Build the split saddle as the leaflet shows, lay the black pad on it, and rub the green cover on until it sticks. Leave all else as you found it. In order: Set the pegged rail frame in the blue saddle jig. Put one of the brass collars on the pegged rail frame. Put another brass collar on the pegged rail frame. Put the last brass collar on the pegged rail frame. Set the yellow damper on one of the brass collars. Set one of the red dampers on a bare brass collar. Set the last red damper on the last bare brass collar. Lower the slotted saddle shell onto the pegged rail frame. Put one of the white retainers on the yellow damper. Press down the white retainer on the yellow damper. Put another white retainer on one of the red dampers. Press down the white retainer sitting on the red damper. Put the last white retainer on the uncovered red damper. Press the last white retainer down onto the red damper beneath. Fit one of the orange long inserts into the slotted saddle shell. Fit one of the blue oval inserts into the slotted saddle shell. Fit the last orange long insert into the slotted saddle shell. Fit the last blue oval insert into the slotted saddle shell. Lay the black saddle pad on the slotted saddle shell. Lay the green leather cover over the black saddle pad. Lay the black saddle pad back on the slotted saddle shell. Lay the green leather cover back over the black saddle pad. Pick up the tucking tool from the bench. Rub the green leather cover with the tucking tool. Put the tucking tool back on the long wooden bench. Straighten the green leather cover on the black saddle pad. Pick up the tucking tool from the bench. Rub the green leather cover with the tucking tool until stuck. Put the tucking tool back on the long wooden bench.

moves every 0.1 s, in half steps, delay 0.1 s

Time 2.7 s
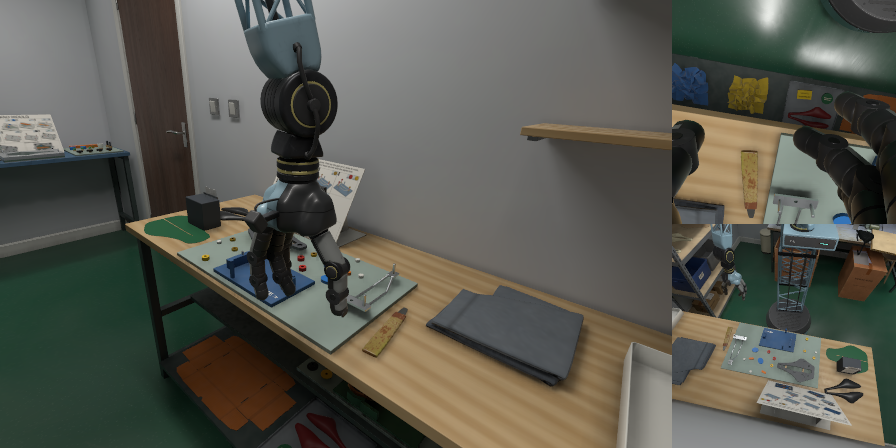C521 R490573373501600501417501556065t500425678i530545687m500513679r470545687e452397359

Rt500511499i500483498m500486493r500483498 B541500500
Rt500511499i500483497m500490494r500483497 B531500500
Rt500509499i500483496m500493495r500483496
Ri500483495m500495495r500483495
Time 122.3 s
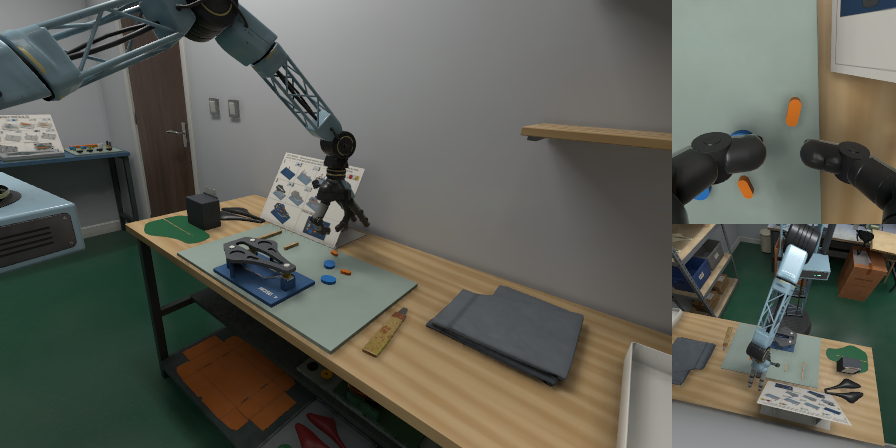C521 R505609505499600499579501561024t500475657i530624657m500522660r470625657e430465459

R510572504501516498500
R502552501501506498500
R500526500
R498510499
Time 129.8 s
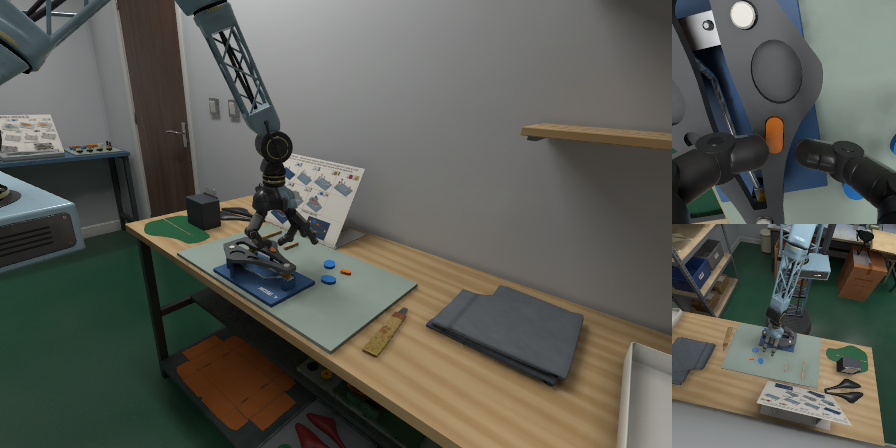C521 R465601472500600501584500554025t500474658i530615664m500522660r470616664e413432445

R598508536499532502500t500491500i500506496m500509500r500506495
R602520537498534499500t500495500i500504497m500506500
R599532534499534497500r500502498
R592544535501534498500i500502498
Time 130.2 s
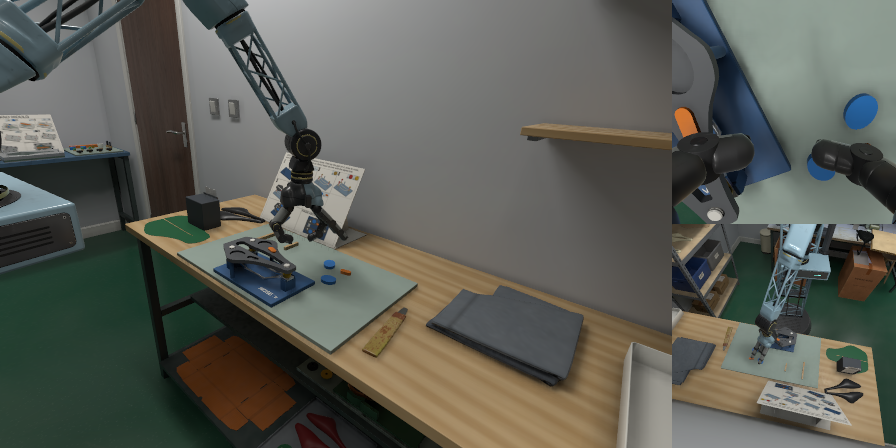C521 R486603479500600499595500532044t500465658i530623659m500532660r470624658e420445452

R579562529501534498500
R562572522501530498500i500501499e535586534
R536566514501522498500
R516552505502512497500
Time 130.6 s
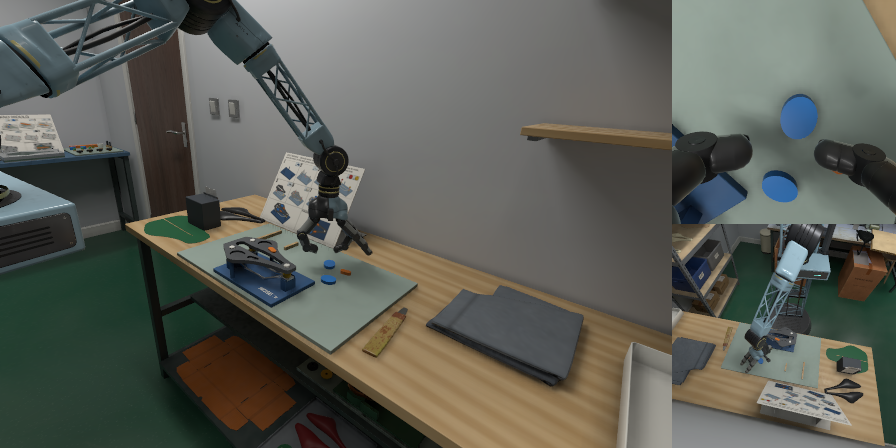C521 R501616485499600499600501509045t500465658i530624657m500533660r470624657e428463459

R503530502
hold
hold
R498500499500500500500
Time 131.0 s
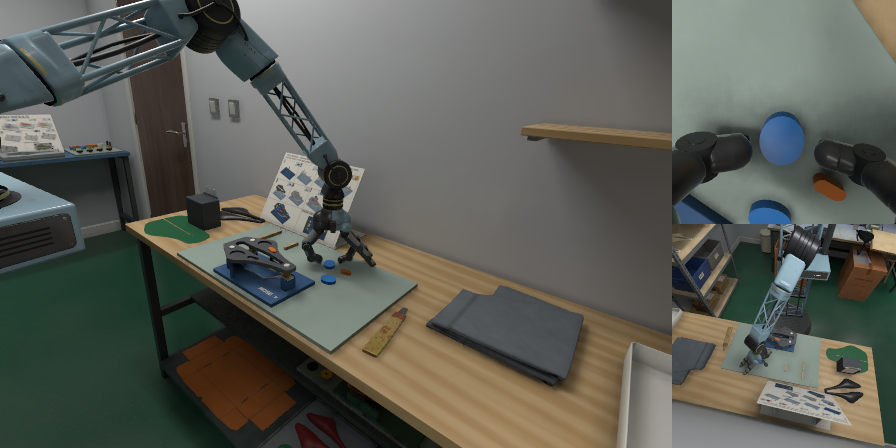C521 R502621486500600500600500505045t500465658i530625657m500533660r470624657e429465460

hold
hold
R501506498m500498500
R499512497t500503500m500495500
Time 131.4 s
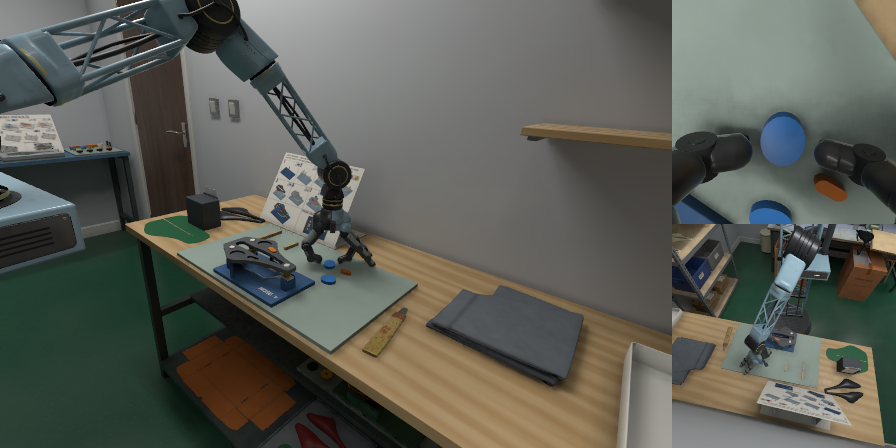C521 R502621486500600500600500505045t500465658i530625657m500533660r470625657e430466460

Rm500495500
R500502500t500503500m500495500
Rt500505500m500495500
Rt500505500m500495500
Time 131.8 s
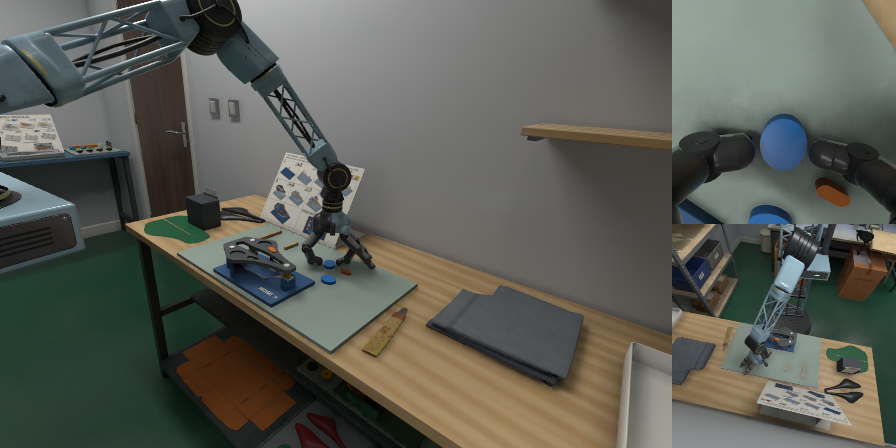C521 R502623485500600500600500505037t500467658i530625657m500527660r470625657e430467460

Rt500505500m500495500
Rt500504500m500495500
Rt500500499m500498499
Rt500501498i500495504m500496497r500495504
Ri500493506m500495497r500493506
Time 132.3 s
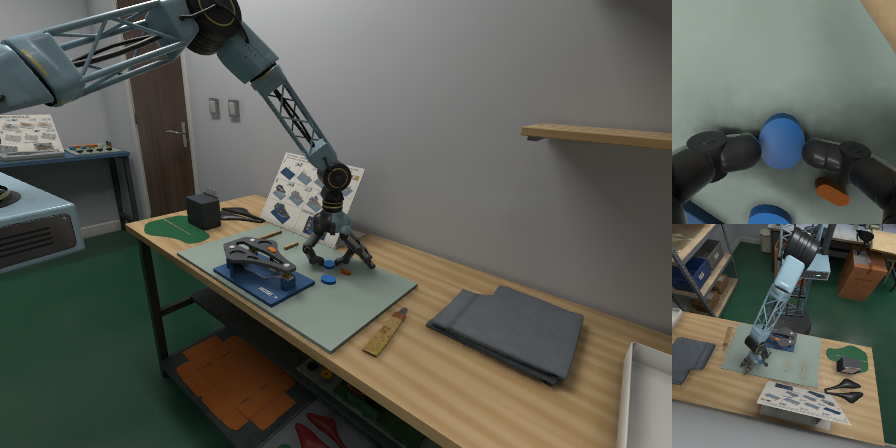C521 R502623485500600500600500505029t500471658i530624657m500523660r470624657e430467460

Rt500503499i500492506m500495498r500492506
Ri500492506r500492506
R500498500i500492506r500492506
R500488500i500492505r500492505
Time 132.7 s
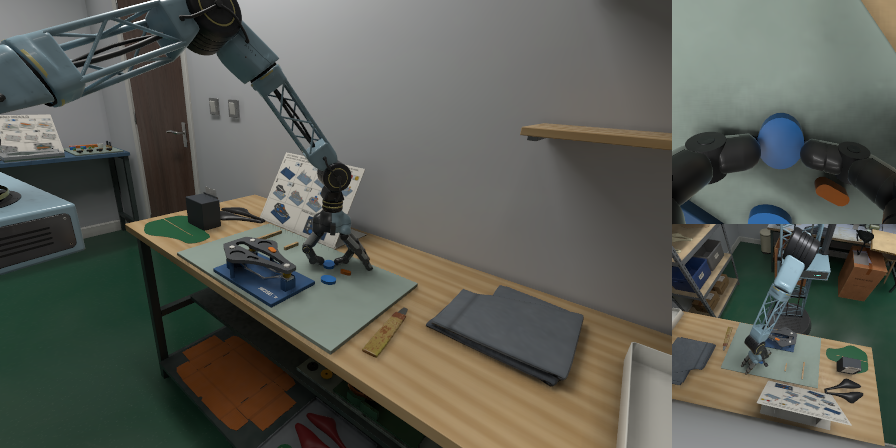C521 R502623485500600500600500505028t500471658i530615665m500522659r470615665e430467460

R497474501i500492505r500492505
R484460499500492500500i500492505r500492505
R469452497500480500500i500493504r500494504
R451450495500472500500i500494504r500494504
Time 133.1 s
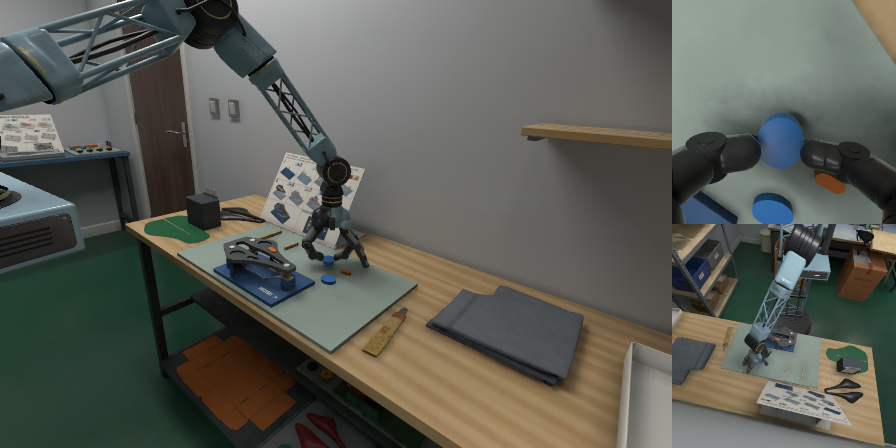C521 R500617485500600500600500510028t500471658i530605671m500522659r470605671e427459458

R439452492500468500500
R431460494499466502500
R428464494499464502500
R425468495499464502500
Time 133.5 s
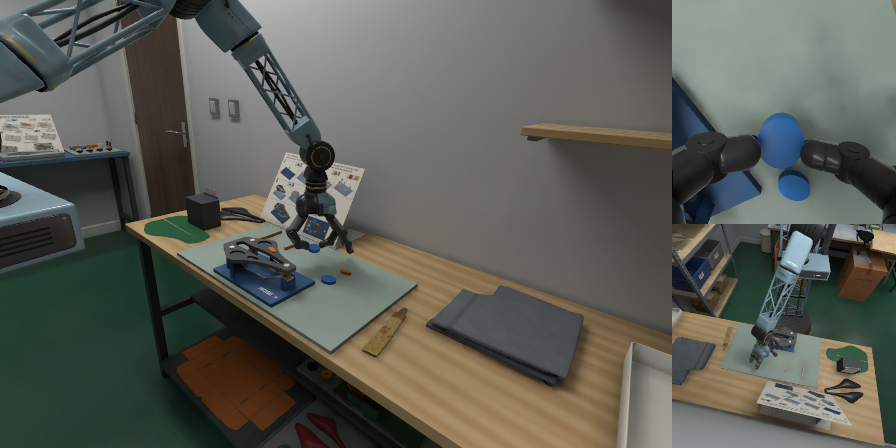C521 R486607484501600500594499534028t500471658i530601674m500522659r470601674e419446453

R426470493499466502500
R424472492499466502500
R423476494499466502500
R424478492499466502500
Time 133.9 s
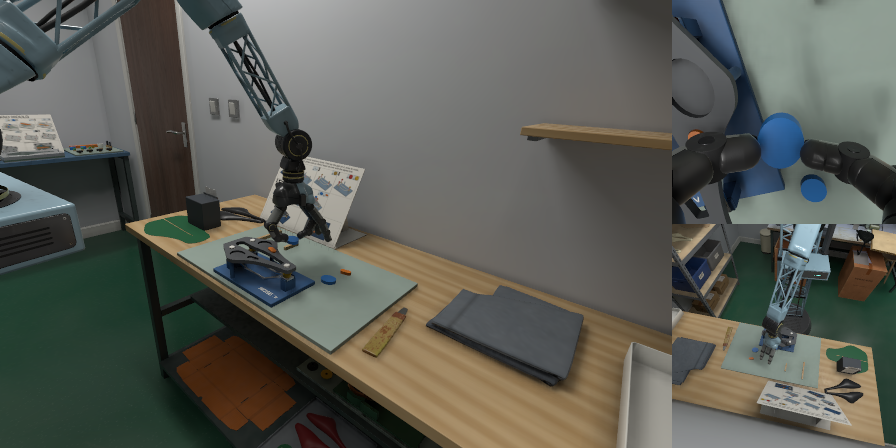C521 R470601483501600500582499557028t500471658i530601674m500522659r470600674e412436449

R428484494499466502500
R439494495499474502500
R453502496499484502500
R473504497499492502500
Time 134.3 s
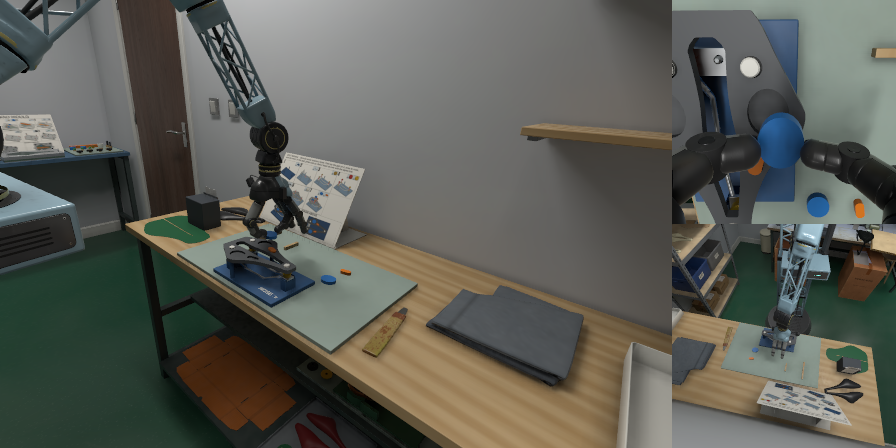C521 R456598482500600500568500573028t500471658i530601674m500522659r470600674e406430446

R491502499
hold
hold
R504508500
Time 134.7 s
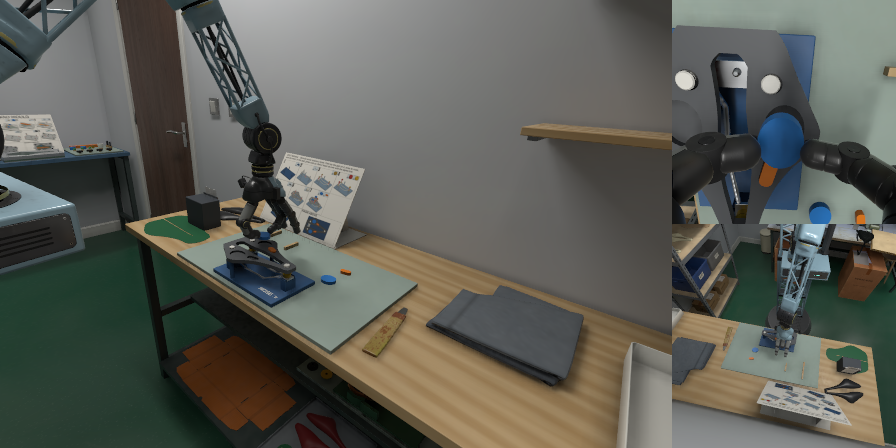C521 R454599482500600500566500575028t500471658i530601674m500522659r470600674e406430446

R506516502
R506520502
R502516501
R500512500
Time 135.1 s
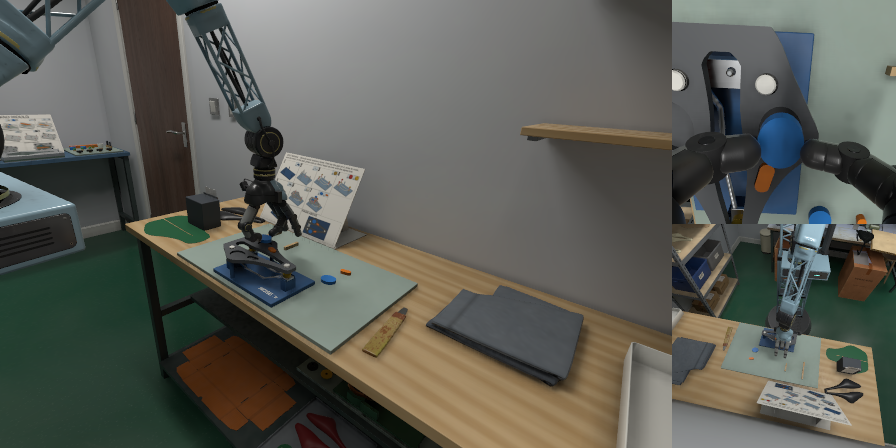C521 R455602482500600499566501575028t500471658i530601674m500522659r470600674e408433448

R500510500
R500510500
R498510499501498498500
hold
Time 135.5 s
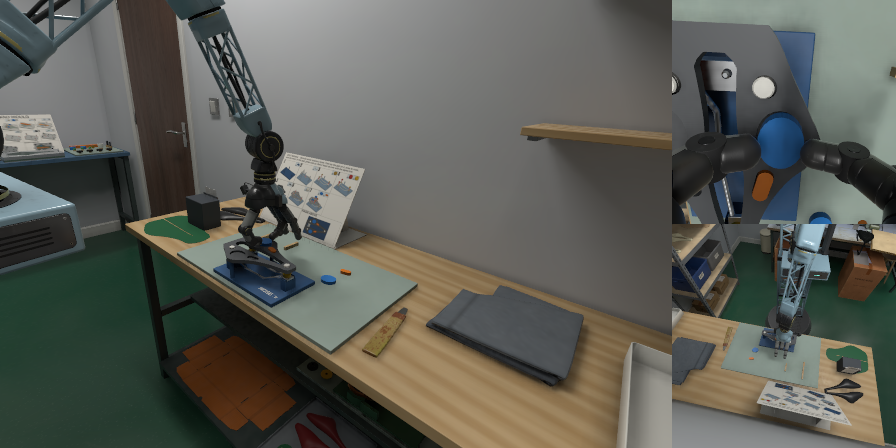C521 R455604482500600500566500575028t500471658i530601674m500522659r470600674e409434449

R500506500500500500500t500504498m500496500
Re497502505
hold
hold
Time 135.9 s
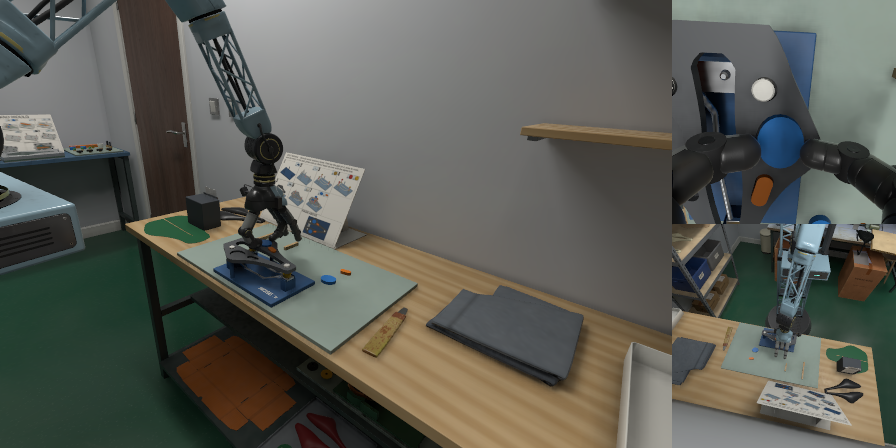C521 R455605482500600500566500575028t500471658i530601674m500522660r470600674e409435449

R500498500t500503499m500496499
Rt500501500m500499500
Rt500499500m500501500
hold
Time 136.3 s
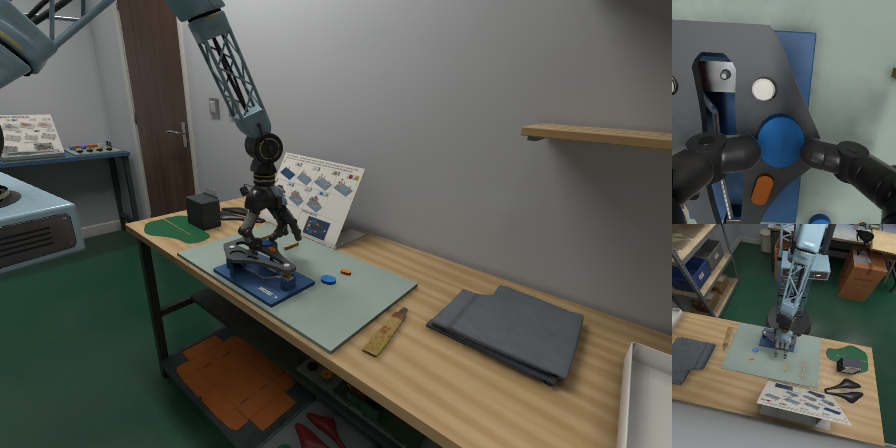C521 R454605482500600500566500575028t500471658i530601674m500522661r470600674e409434449

Rt500498500m500502500
R500496500t500497500i500506497m500504500r500506497
R507484500t500498500i500515491m500505500r500515491
R518472497t500500499i500515490r500515490
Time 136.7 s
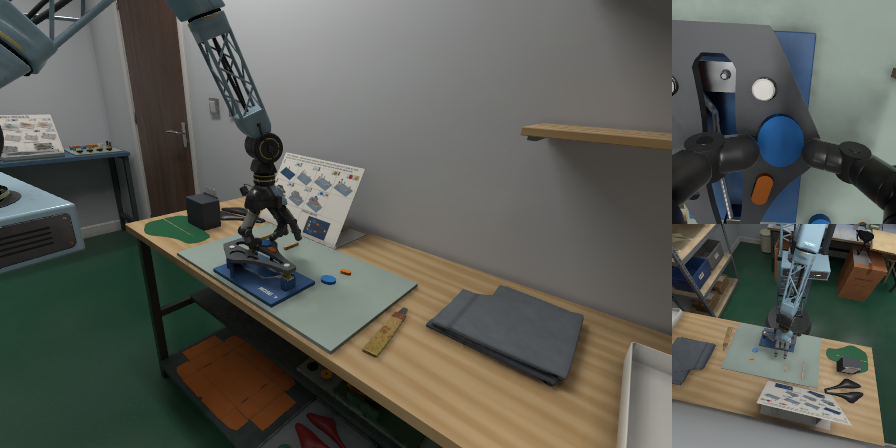C521 R455604482500600500566500575033t500469658i530604672m500525661r470604672e409434449

R546474494500496500500t500501500i500515489r500515489
R572484491500492500500i500509492r500510492
R593496488500492500500i500509492r500507494
R598502487500492500500i500505496r500503497
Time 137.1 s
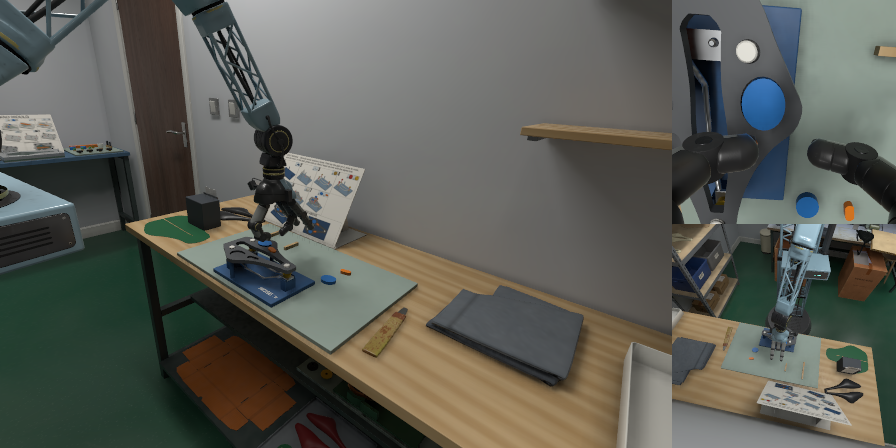C521 R466600480500600500563500578035t500469658i530618662m500528661r470622660e415434445

R600508488500490500500i500503497r500504496
R599514489500490500500i500505496
R597520488502490501500i500504496
R596526487502490501500i500503497r500503497
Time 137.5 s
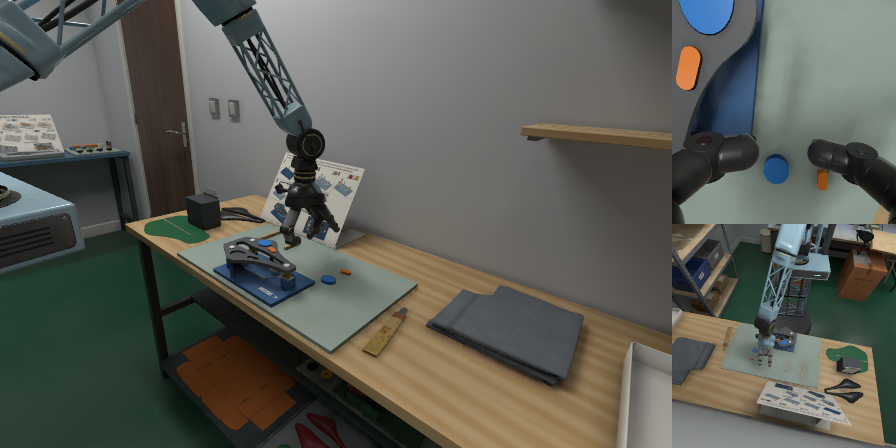C521 R488602478500600499557501582035t500470658i530623659m500528661r470621660e429442442

R596534487501492498500e559554497
R589542490501492498500
R575552493501492498500r500503497
R560560491501492498500
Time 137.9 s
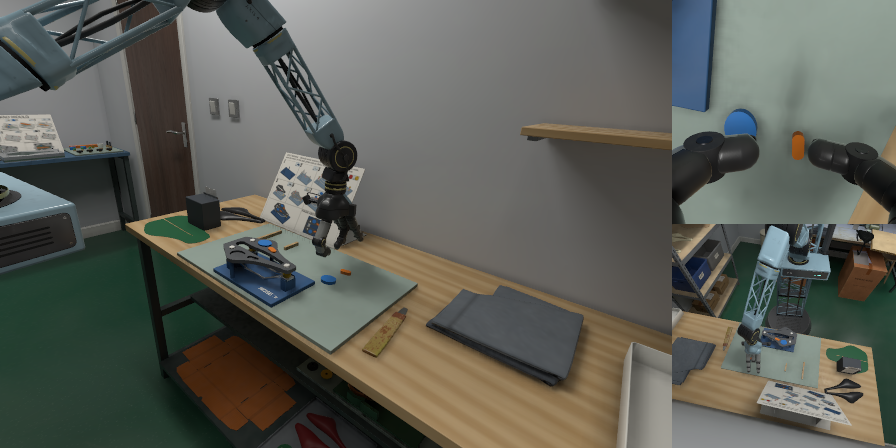C521 R507610475499600499551501586035t500470658i530624657m500528661r470620662e442455441

R535556496r500503497
R514546500r500503497
R503524499502498497500r500506494
R499508497501498498500
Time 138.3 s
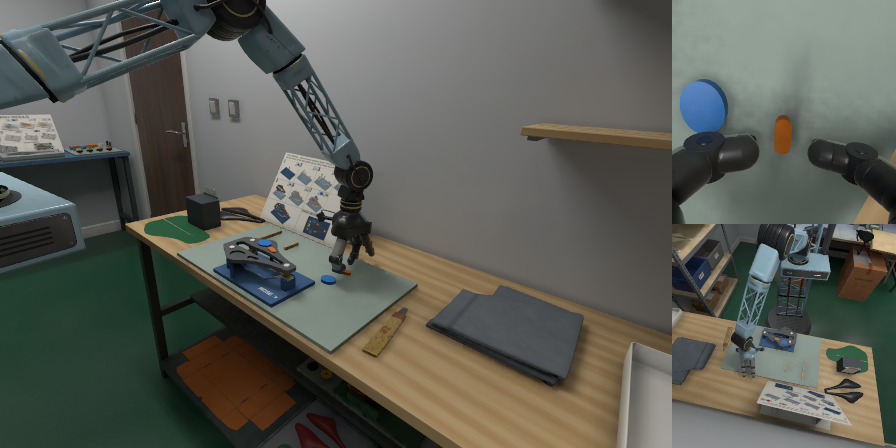C521 R514621474499600500549501587035t500470658i530624657m500528661r470617663e447464442

hold
hold
R500506500t500502500m500498499
R500510500t500505500m500494499
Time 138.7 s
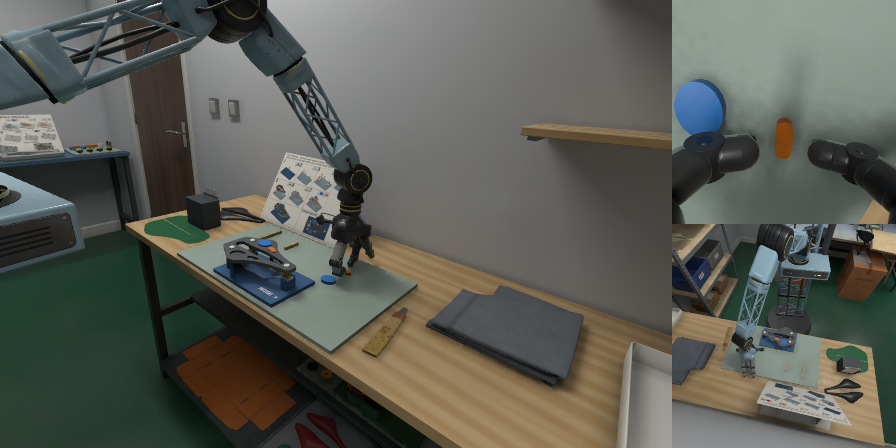C521 R514621474500600500548500588035t500470658i530624657m500528661r470619662e447464442

R500508500m500495500
Rt500504500m500495500
Rt500503500m500495500
Rt500503500m500495500
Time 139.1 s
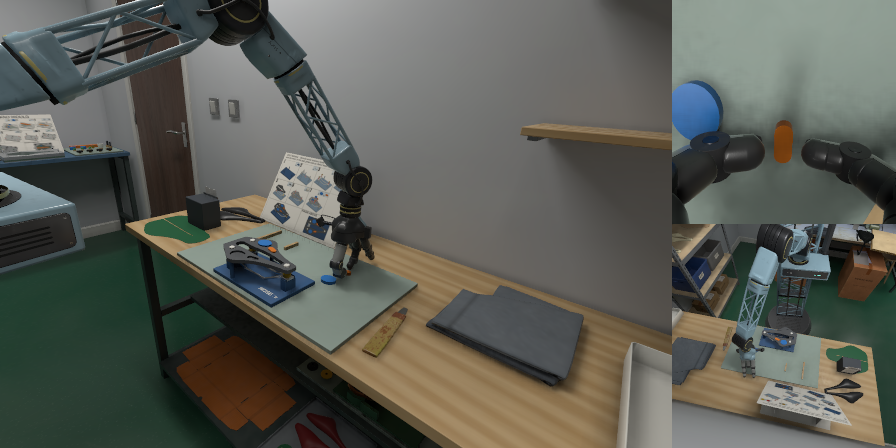C521 R514623474500600500548500588024t500474658i530624657m500522660r470619662e448464442

Rt500503500m500495500
R500500500t500504500m500495500
Rt500504500m500495500
Rt500504500m500495500
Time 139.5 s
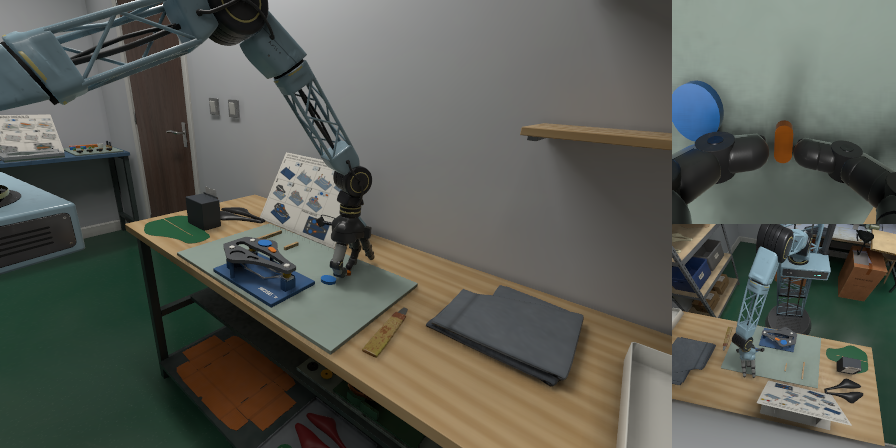C521 R514623474500600500548500588015t500478658i530624657m500516660r470619662e448464442

Rt500504499m500495500
Rt500505499m500495500
Rt500505500m500495500
Rt500500499m500499499
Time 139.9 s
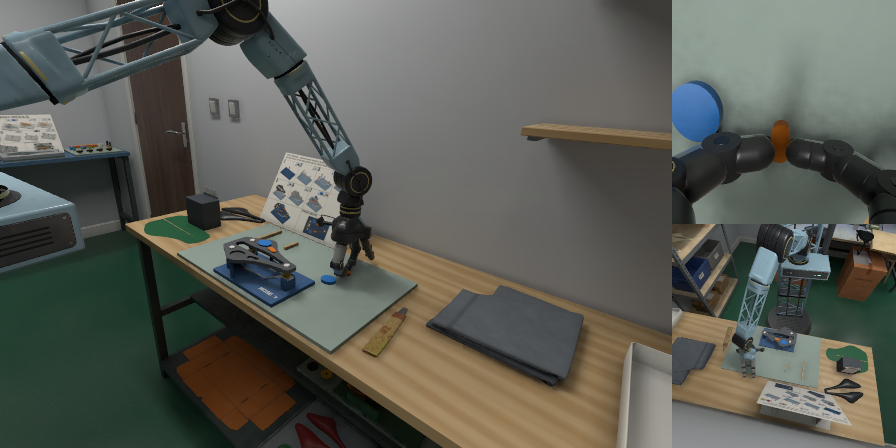C521 R514623474500600500548500588007t500481658i530624657m500511661r470619662e448464442

Rt500501498i500497503m500496497r500504496
Rt500502497i500493506m500495496r500499500
Rt500504498i500493506m500494497r500497503
R500498500i500492506r500497503
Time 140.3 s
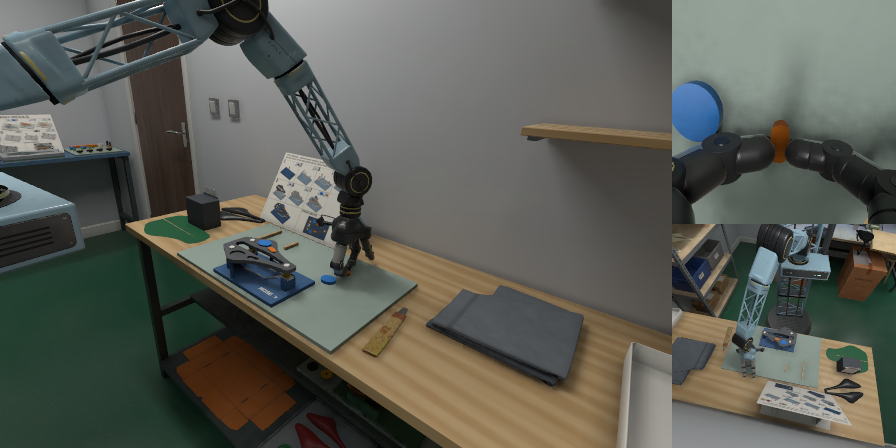C521 R514623474500600500548500588007t500481658i530620661m500511660r470616665e448464442

R500486500i500492506r500498501
R496470500i500492506r500497502
R478456493500498500500i500492505
R455450488i500492505
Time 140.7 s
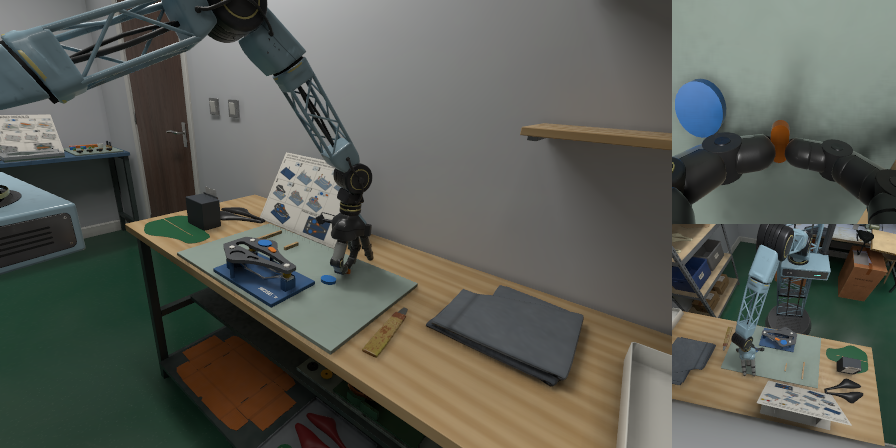C521 R513619474500600500548500588006t500481658i530611668m500511660r470609670e445459441

R431450482i500493504r500502498
R412454478i500493504
R402460476
R397464475
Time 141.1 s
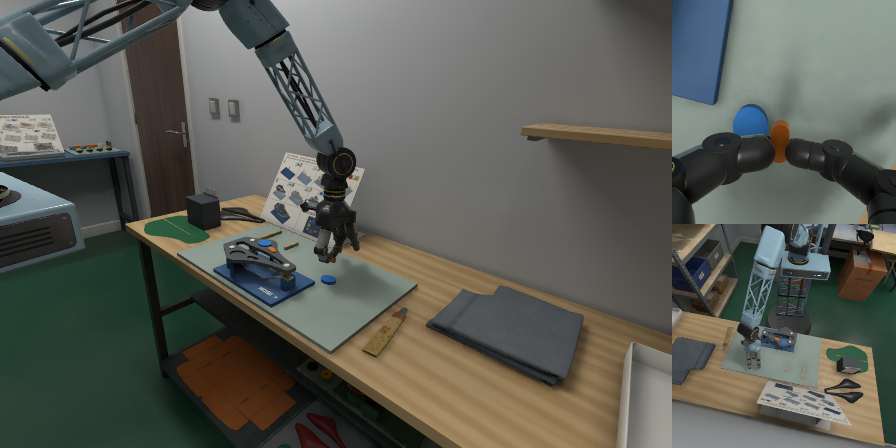C521 R498608470500600500547499588006t500481658i530602673m500511660r470605672e435444438

R397468475499498502500
R396470474
R397474472
R396476474
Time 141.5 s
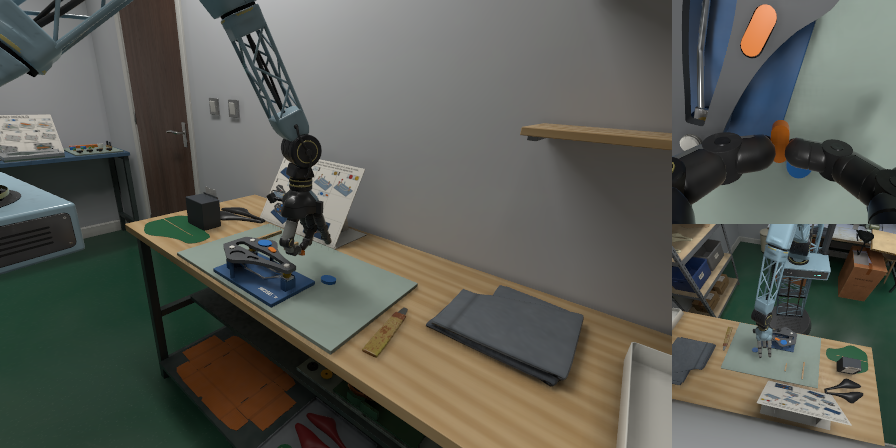C521 R475602464501600501546499589006t500481658i530601674m500511660r470605672e423431434

R402482476
R411488477e451468499
R427498480e463480503
R446504487
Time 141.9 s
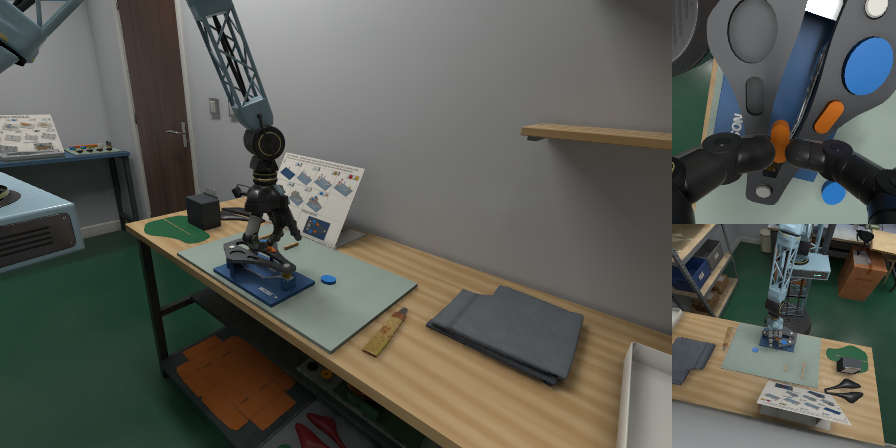C521 R455598459501600501546499589006t500481658i530600674m500511660r470605672e413424433

R471504493
hold
R500500500
hold
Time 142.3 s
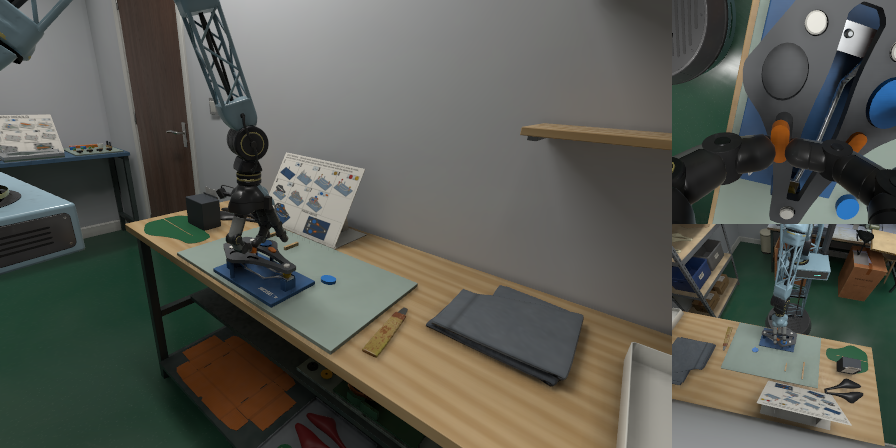C521 R450599458500600500546500589006t500481658i530600674m500511660r470605672e412423433

Ri500504498r500502499
hold
Ri500504498
Ri500504498
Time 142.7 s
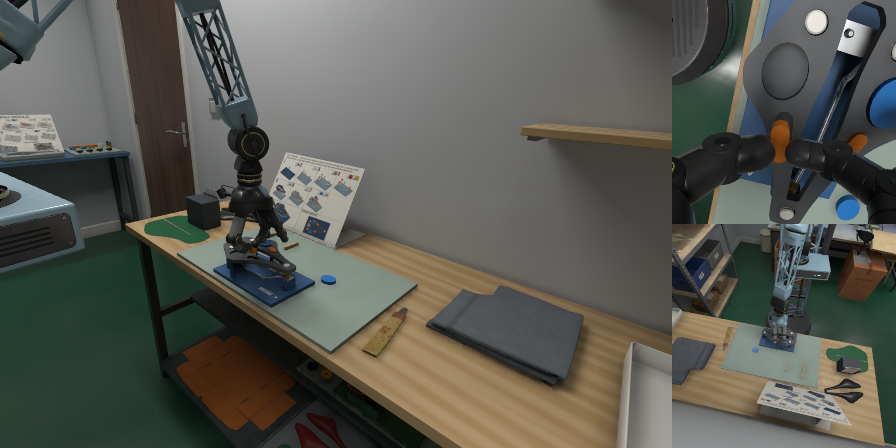C521 R450599458500600500546500589006t500481658i530604672m500511660r470606672e412423433

Ri500504498r500501499
Ri500504498r500501499
Ri500504497
Ri500504497r500502499
